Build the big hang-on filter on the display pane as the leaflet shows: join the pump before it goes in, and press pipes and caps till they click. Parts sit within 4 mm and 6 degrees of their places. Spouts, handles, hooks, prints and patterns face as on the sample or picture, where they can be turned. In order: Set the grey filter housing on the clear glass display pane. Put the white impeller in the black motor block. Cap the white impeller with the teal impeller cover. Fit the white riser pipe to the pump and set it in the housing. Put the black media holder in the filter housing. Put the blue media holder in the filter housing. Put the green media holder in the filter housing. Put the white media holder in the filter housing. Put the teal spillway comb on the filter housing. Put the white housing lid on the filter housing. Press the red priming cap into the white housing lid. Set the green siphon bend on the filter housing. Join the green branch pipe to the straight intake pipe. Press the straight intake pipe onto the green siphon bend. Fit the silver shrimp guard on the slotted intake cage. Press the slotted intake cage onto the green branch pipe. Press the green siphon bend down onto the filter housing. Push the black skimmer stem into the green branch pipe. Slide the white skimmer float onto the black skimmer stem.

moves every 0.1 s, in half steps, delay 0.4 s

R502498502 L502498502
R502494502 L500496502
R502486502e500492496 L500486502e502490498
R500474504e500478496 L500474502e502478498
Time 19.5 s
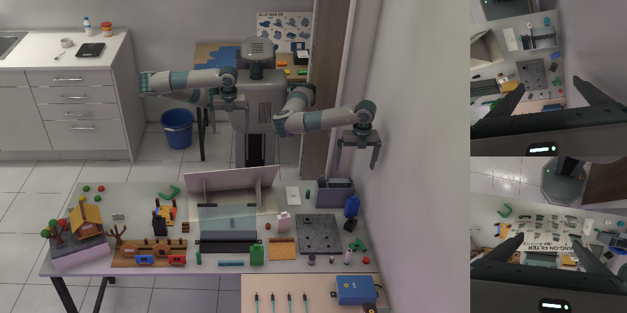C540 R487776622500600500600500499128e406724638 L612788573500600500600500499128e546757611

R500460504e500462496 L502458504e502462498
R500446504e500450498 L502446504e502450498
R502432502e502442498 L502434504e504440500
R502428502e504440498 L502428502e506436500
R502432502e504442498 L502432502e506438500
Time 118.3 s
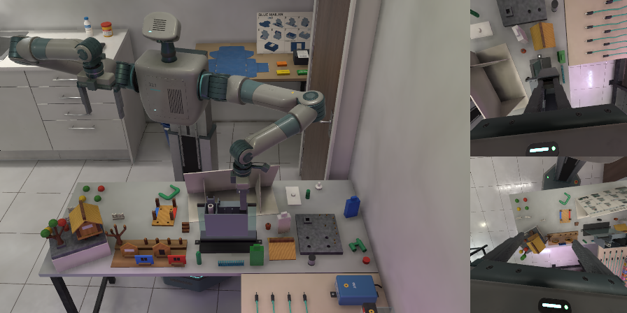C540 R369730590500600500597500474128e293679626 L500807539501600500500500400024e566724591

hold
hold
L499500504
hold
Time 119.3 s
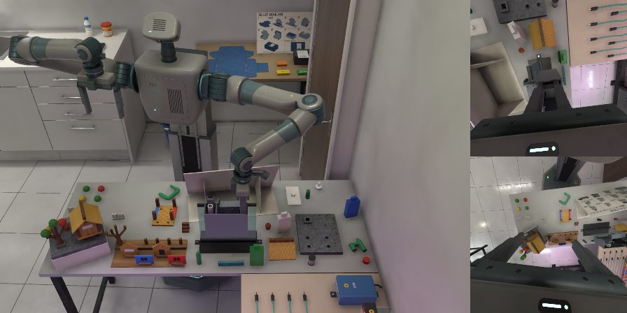C540 R369730590500600500597500474128e293678626 L500814539500600500500500400024e565727590

L495484503
L492476502
L495468503
L497454503
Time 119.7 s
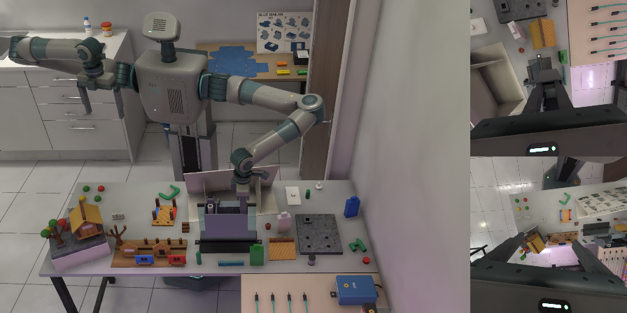C540 R369730590500600500597500474128e293678626 L500815539500600501500501400029e565727590

L497436503e499478502
L501418504e499470506
L508408506e503472512
L524416513501498498500
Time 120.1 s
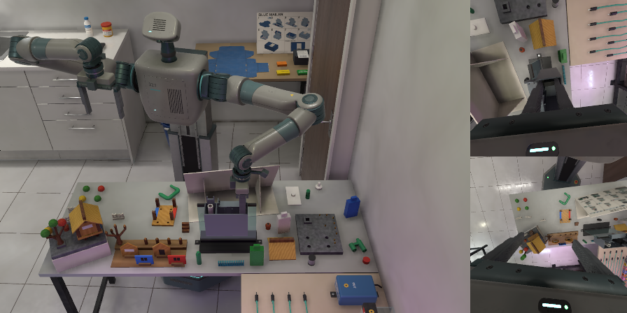C540 R369730590500600500597500474128e293678626 L499811539500600501500501400029e565726590

L546440520501498496500
L573472532502496493511
L599504542502494491500
L615526548502492489500
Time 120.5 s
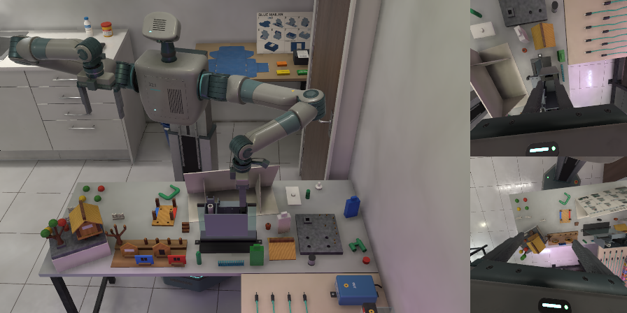C540 R369730590500600500597500474128e293678626 L500799540500600500500500400029e566723592

L624538554501492487500
L629544555501492487500
L629544555501492485500
L631544555501492485500
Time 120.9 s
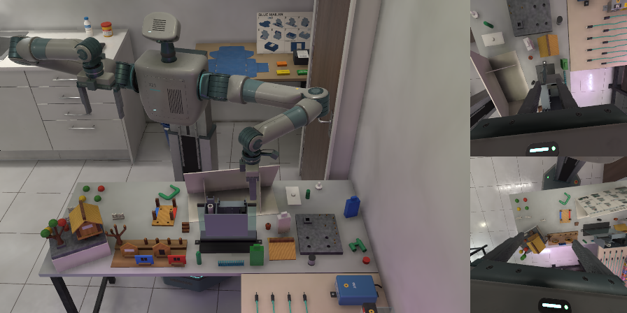C540 R369730590500600500597500474128e293679626 L512795544503600501502501400040e571725599

L631544555501492485500
L631546557503492487500
L631546555503492487500
L631544555501492487500
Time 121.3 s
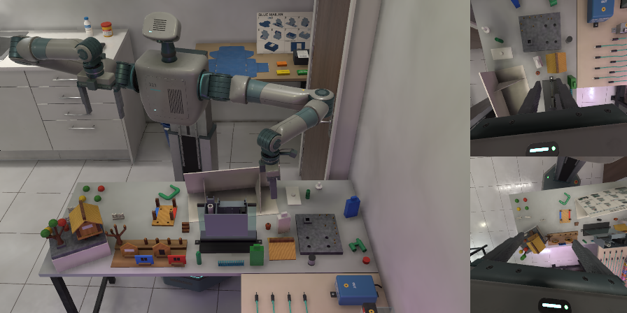C540 R369730590500600500597500474128e293679626 L533802552510600502507501400040e579736615

L629544555501494485500
L629544557501494485500e506534585
L631542557501492485500e501536580
L631544557501492485500
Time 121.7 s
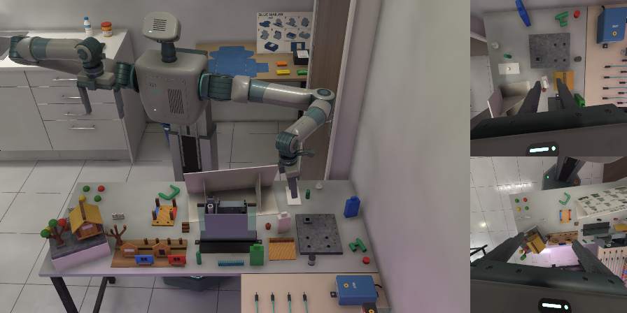C540 R369730590500600500597500474128e293679626 L554810561516599504511502401040e584745631

L631544555501492487500
L631544555501492487500e497520563
L631544555501492487500e497514554
L629542555501492485500e496514550
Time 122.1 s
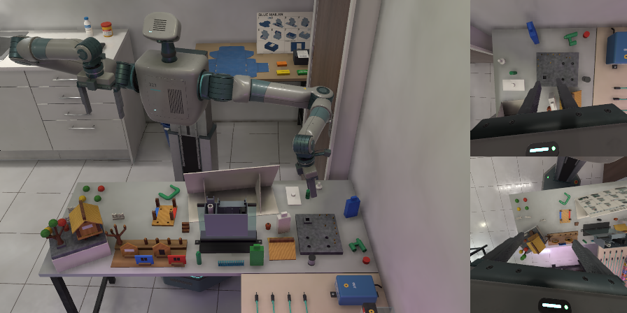C540 R369730590500600500597500474128e293679626 L575817569523597505515501401040e585751646

L629542555501494485500e496508542
L619542551501494487500e496508534
L605540544501494487500e496508526
L583538536
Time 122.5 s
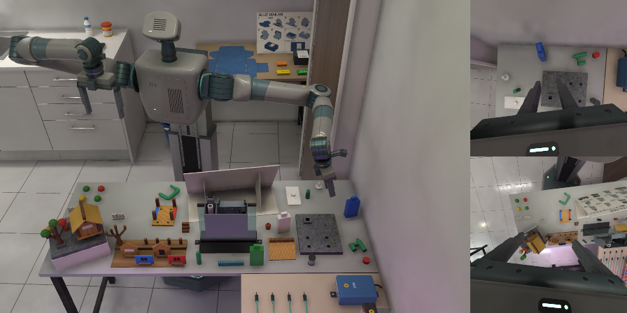C540 R369730590500600500597500474128e293679626 L596825578528596507520501402040e584755657

L558532525
L537524516499498496500
L519516510
L507508504
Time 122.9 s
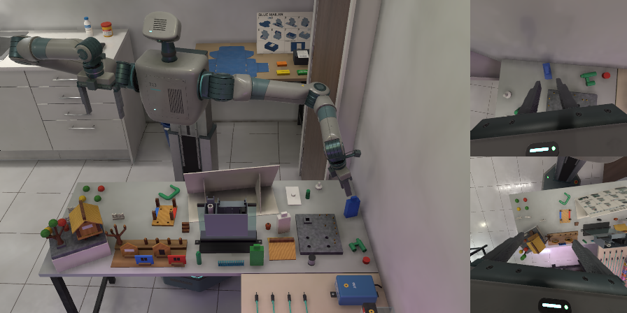C540 R369730590500600500597500474128e293679626 L615832585534594509523501403040e584757663

hold
L500500502
hold
hold
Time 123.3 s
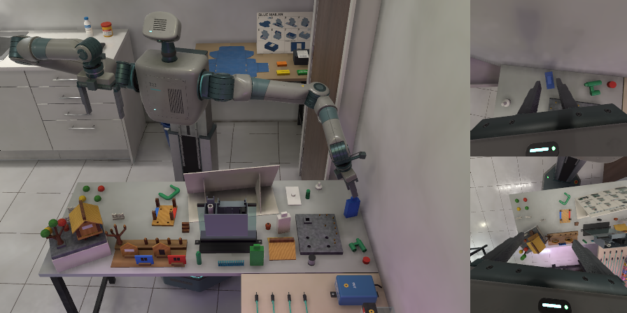C540 R369730590500600500597500474128e293679626 L621836588536593509524500403040e583757664

L499498502
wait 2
L503508503
L509522504
L515538504
L519546504
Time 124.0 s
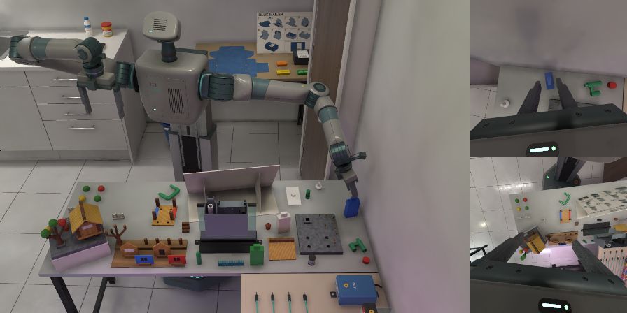C540 R369730590500600500597500474128e293679626 L622837588536593509524500403040e583757664

L517542504e499510488
L512530505500500498500
L507516504
hold
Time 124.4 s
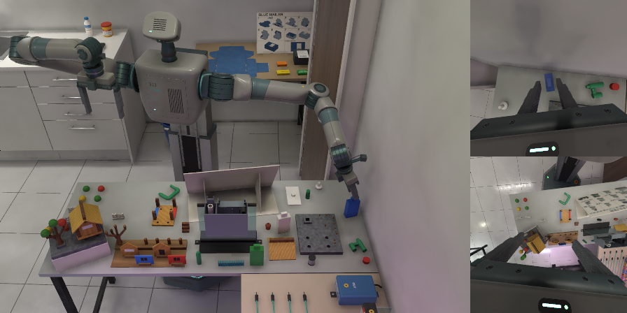C540 R369730590500600500597500474128e293679626 L623841588536593509524500403040e583757663

hold
L499500502
L499498502500500500460
L499498502
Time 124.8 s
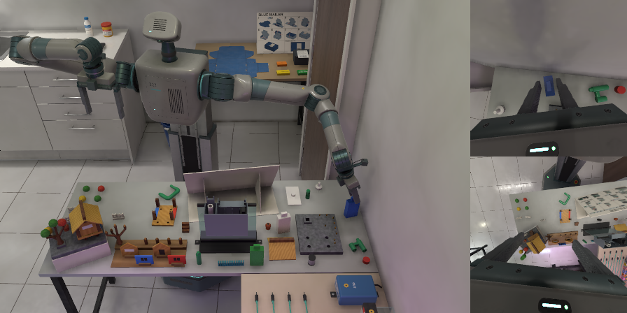C540 R369730590500600500597500474128e293679626 L625846588536593509525500403040e583759662

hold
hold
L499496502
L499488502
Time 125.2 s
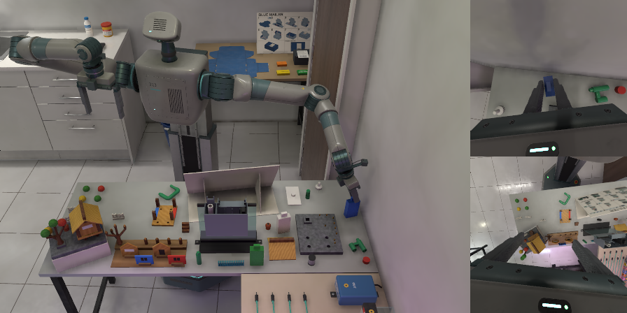C540 R369730590500600500597500474128e293679626 L625846588537593509525500403011e583759662

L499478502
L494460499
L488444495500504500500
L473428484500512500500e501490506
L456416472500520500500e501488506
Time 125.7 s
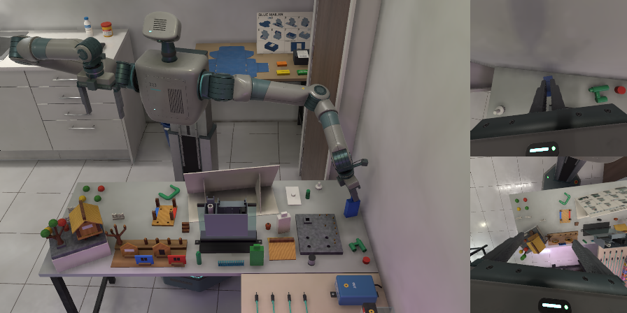C540 R369730590500600500597500474128e293679626 L626846588537593509525500403010e583759662

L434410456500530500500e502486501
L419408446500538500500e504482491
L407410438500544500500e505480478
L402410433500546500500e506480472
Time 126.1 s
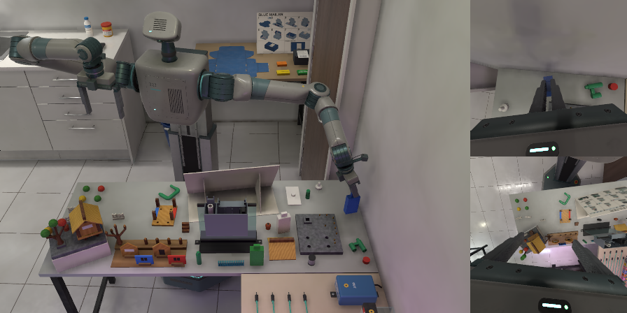C540 R369730590500600500597500474128e293679626 L623837587537593508521500402011e584757663

L400410434500546502500e506480464
L400410434500546502500e506480455
L399410432500546502500e505484453
L400410434500546500500
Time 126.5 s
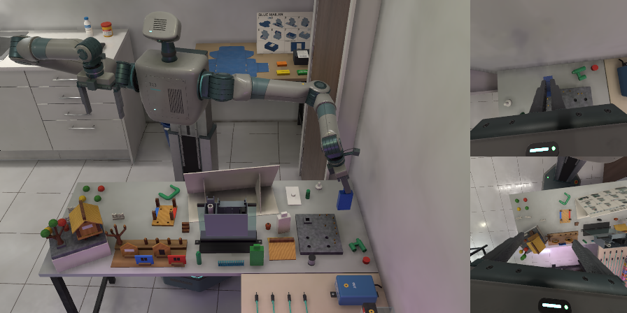C540 R369730590500600500597500474128e293679626 L611823578538593500500500400010e584755663

L399408432500548500500
L398410434500548500500
L397410432500548500500
L397410432500546500500
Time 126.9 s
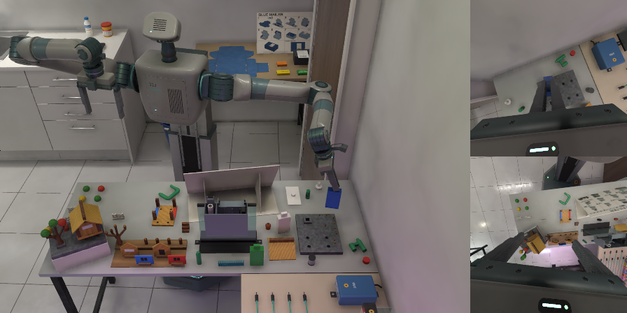C540 R369730590500600500597500474128e293679626 L595809566536593491475500403010e585752657

L397410432500546502500e493476413
L396410435500546502500e491472412
L394412437500546502500
L391416442500548500500
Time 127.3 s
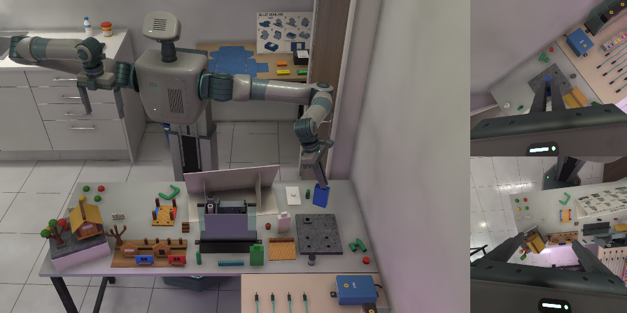C540 R369730590500600500597500474128e293679626 L579795555533593482450500413010e585748648

L383430452500548500500
L374446465500548500500
L363466479500546500500
L356482490500546500500
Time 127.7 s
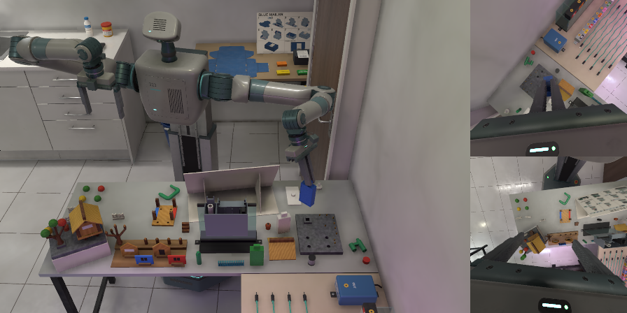C540 R369730590500600500597500474128e293679626 L562781544526593475430500429010e584743634

L349490497500546502500
L346496502500548502500
L347498504500548502500
L347498504500548502500e466462426
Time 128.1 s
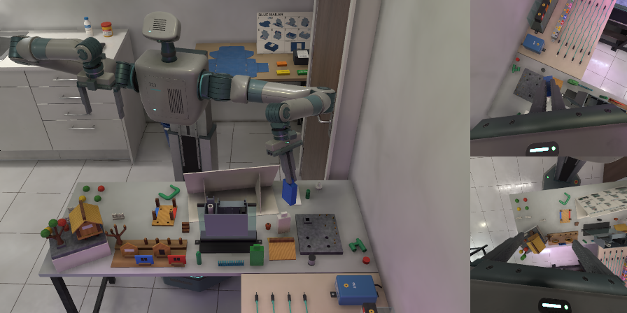C540 R369730590500600500597500474128e293679626 L542773538519593469414501449010e582737622

L353502505500546502500
L364506506500542502500
L386516507500534502500
L415524506500526502500
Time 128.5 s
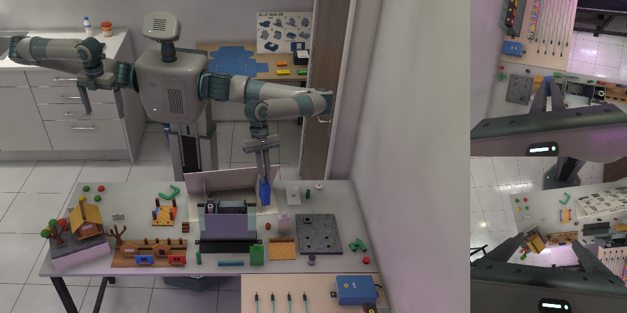C540 R369730590500600500597500474128e293678626 L518772537511593465404501474010e578732611

L448528504
L472528505
L489522505
L495514503
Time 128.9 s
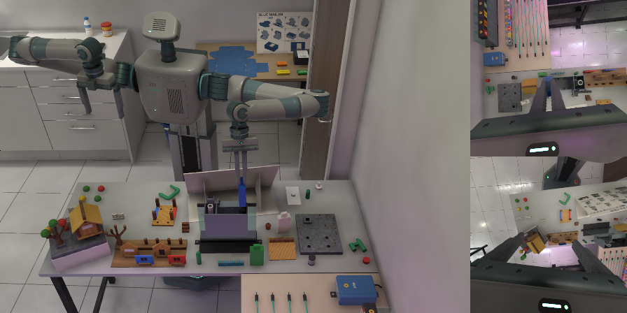C540 R369730590500600500597500474128e293678626 L496775538502593464400501497010e570726598

hold
hold
hold
hold
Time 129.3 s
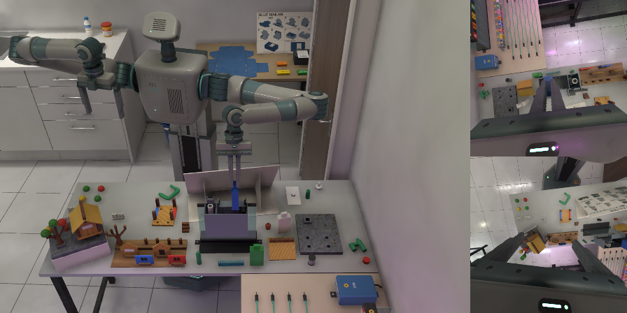C540 R369730590500600500597500474128e293678626 L492779538500593464400500500010e570727596

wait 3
L501504504
L501512504
L500522502500502500500
L500528498
L500528498
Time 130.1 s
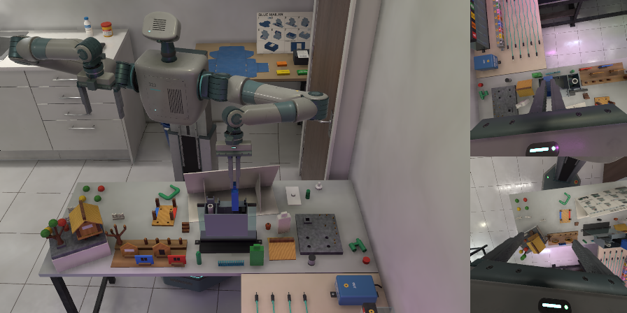C540 R369730590500600500597500474128e293678626 L492779538500593464400500500010e570727596

L500526498
L498522499
L498518500
L499518502
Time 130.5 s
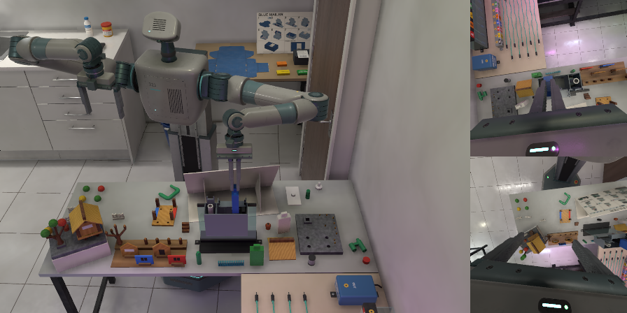C540 R369730590500600500597500474128e293678626 L493783538500593464400500501010e570728596

L499518502
L499516504
L499512502
L499508502
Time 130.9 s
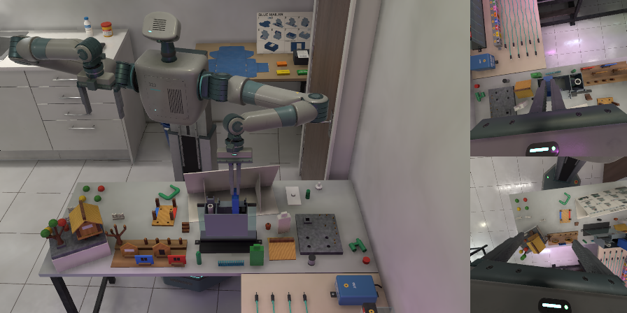C540 R369730590500600500597500474128e293678626 L493787537499593464400500501010e570729596

hold
hold
hold
hold
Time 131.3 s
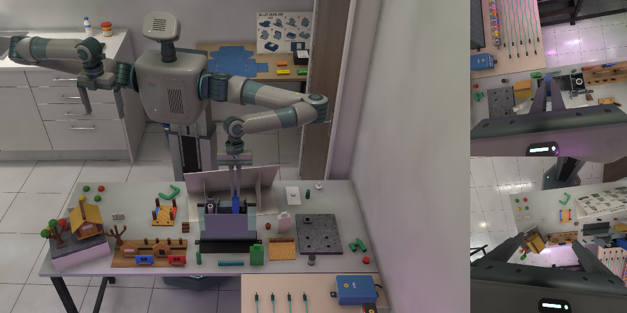C540 R369730590500600500597500474128e293678626 L493790537499593464400500501010e570730597

L497506505
L497518505
L499538504
L499554504e500506498
L499564504e497510495
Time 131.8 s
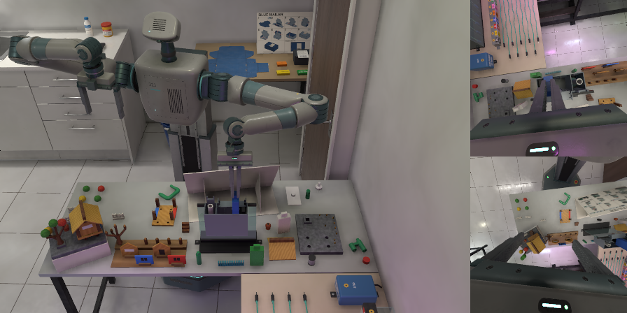C540 R369730590500600500597500474128e293678626 L493791537499593464400500501010e570731597

L499566504
L499566504
L499562504
L499552504
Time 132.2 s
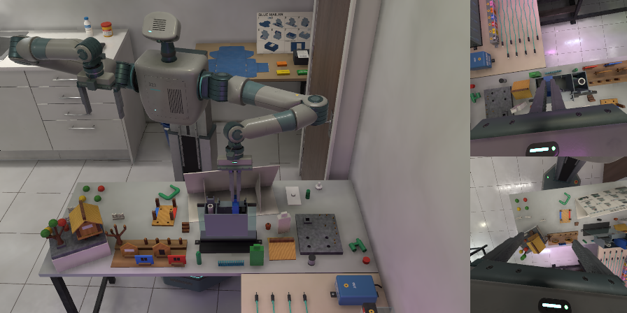C540 R369730590500600500597500474128e293678626 L493797537500593464400500501010e570732597

L497540503
L499526502
L499516502
L499508502
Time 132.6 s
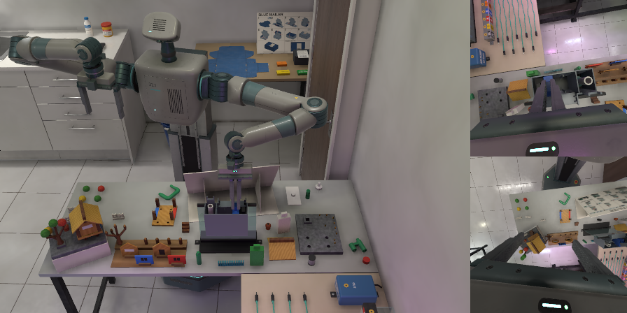C540 R369730590500600500597500474128e293678626 L493808537499593464400500501010e570734596

hold
hold
hold
hold
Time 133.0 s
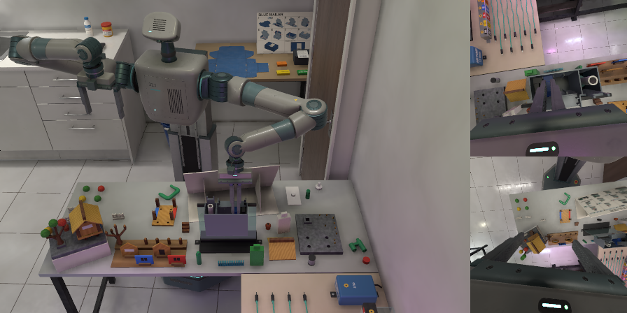C540 R369730590500600500597500474128e293678626 L493813537499593464400500501010e570736595

L499500502500500500511
hold
hold
hold
L499490504
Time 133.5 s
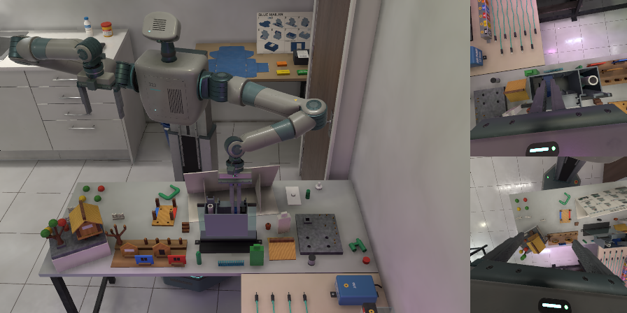C540 R369730590500600500597500474128e293678626 L493813537500593464400500501010e570736595

L499482504
L499464502
L499444502
L499422502
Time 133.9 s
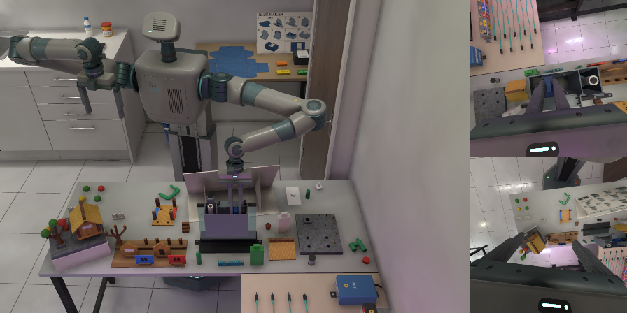C540 R369730590500600500597500474128e293678626 L492813537500593464400500501021e570736595

L500404502
L507402494502500500500
L521410485504500499500
L540432468510500500534e501478506
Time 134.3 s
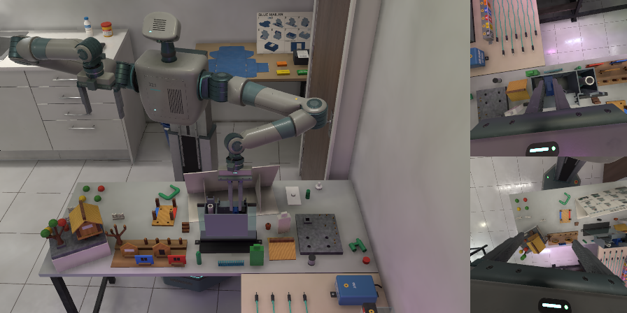C540 R369730590500600500597500474128e293678626 L493807537500593464400500501021e570735596

L559458453515500501500
L567490445516500500500
L569522446518500500500
L558556457520500499500
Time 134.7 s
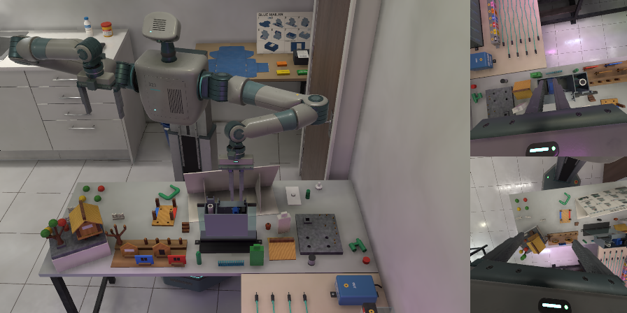C540 R369730590500600500597500474128e293678626 L495793536500594465400500501021e571732597

L544588469520500499500
L530610480520500499500
L522626489520502497500e477516464
L517630494520502499500e473522457
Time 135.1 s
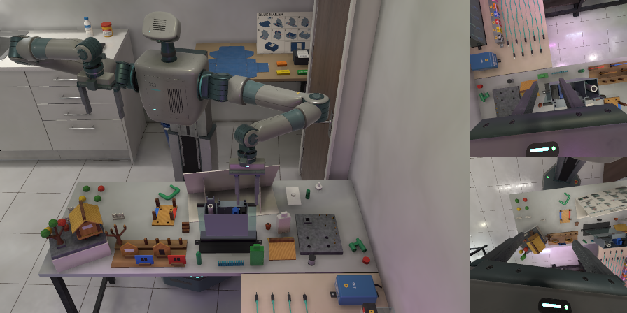C540 R369730590500600500597500474128e293678626 L505792527499597474400499501055e571731598

L516632496520500499500e471522458
L514624497518500500500
L512612497516500498500
L508588498512500499500
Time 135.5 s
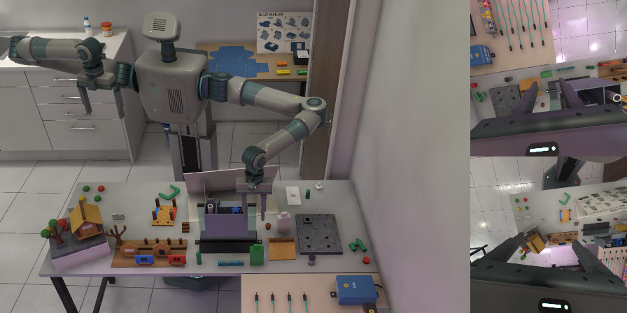C540 R369730590500600500597500474128e293678626 L510810523499599487400500502055e569734595

L504564501
L500542502
L500524502
L499512502
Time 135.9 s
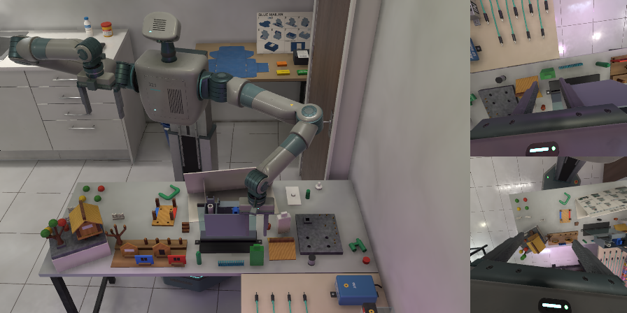C540 R369730590500600500597500474128e293678626 L513830522500600498400500502055e565737588

L499504502
hold
hold
L499498502
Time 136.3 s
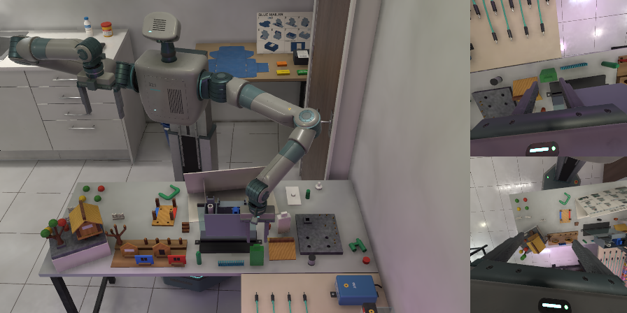C540 R369730590500600500597500474128e293678626 L513837522500600500400500502055e563740585

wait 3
L499508502500498500500
L498522500500496500500
L500538500502494500500
L500548500502494500500
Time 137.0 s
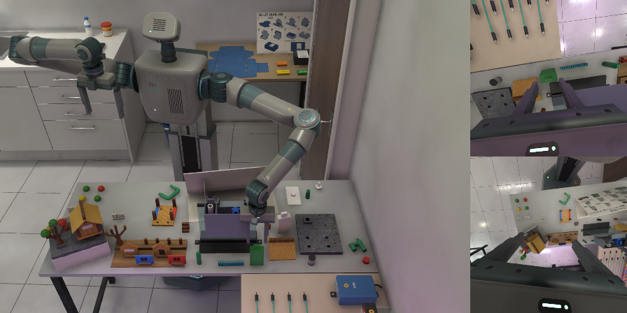C540 R369730590500600500597500474128e293678626 L513838522500600500400500502055e563740585

L500544500
L499532502
L499516502498498499500
L499506502
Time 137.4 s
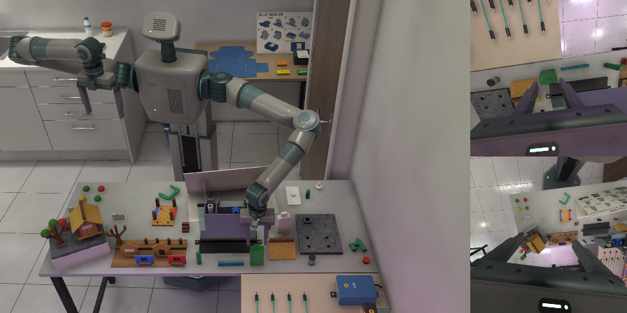C540 R369730590500600500597500474128e293678626 L513842522500600500400500500055e562742584

hold
L499500502500500500500
hold
L499498502500500500460
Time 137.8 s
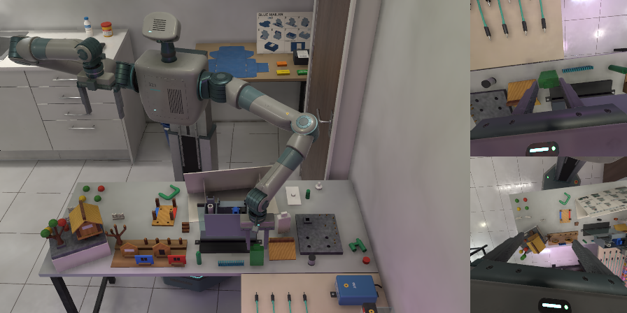C540 R369730590500600500597500474128e293678626 L513847522500600500400500498055e560744583

L499496502500500500460
L499496502500500500460
L499496502500500500475
L499496502
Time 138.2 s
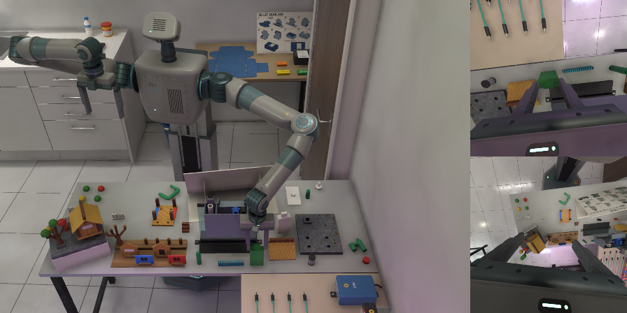C540 R369730590500600500597500474128e293678626 L513848522500600500400500498055e560744583

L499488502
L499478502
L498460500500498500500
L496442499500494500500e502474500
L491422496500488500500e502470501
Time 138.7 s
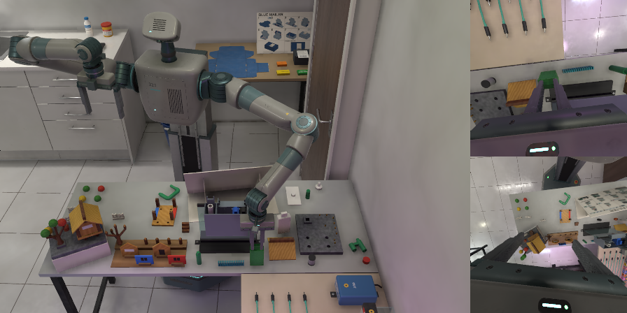C540 R369730590500600500597500474128e293678626 L513848522500600500400500498024e560744583

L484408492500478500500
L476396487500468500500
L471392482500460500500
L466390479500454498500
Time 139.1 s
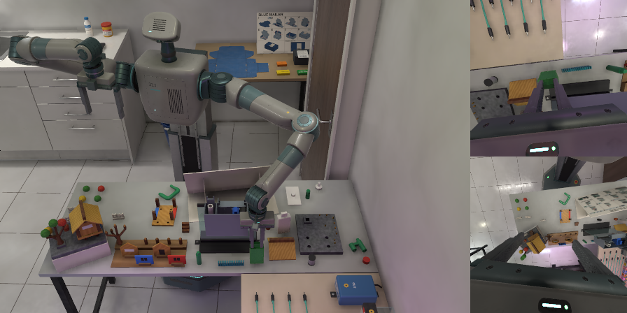C540 R369730590500600500597500474128e293678626 L513843521500600500400500497026e561742584

L464388478501452498500
L464388478502450500500
L462388478502450500500e470458470
L464388478500450500500e471456472
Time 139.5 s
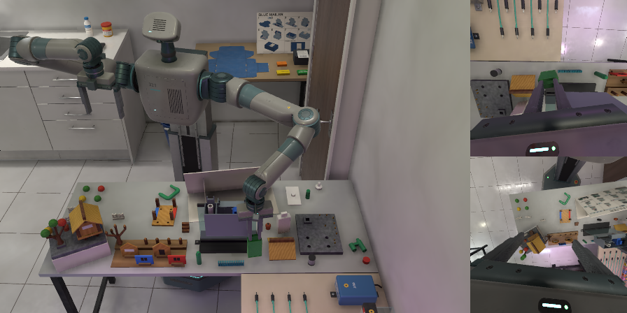C540 R369730590500600500597500474128e293678626 L509826519500600500402500479024e561736583

L464388478500450500500e466454469
L464388478500450500500e464454470
L464388478500450498500
L462390480500450498500
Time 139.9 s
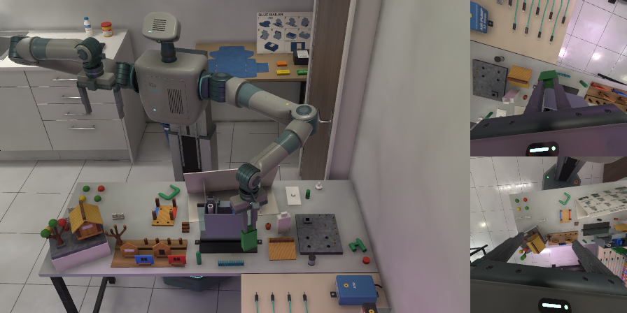C540 R369730590500600500597500474128e293678626 L504810515500600501410501456024e558732580

L463394484500450498500
L465406500500450500500
L465422519500450500500
L469446551500450500500
